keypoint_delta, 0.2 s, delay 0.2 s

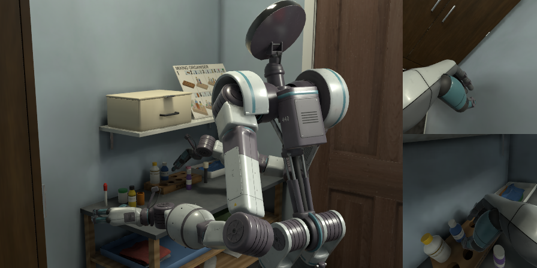R -131 607 2291, -70 70 11, 14 -2 99, 53, tips 22 21 153, 30 95 154, 6 95 155. L -380 620 1647, -77 18 62, 64 9 77, 22, tips 21 -37 154, 30 -80 155, 6 -79 155. Base. Camera 718, 0 19 98, 100 0 0

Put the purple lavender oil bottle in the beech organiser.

R531488455498506527528506529t500500500i500500500m500500500 L500500500502501504497500497t500500500i500500500m500501500 B500500500
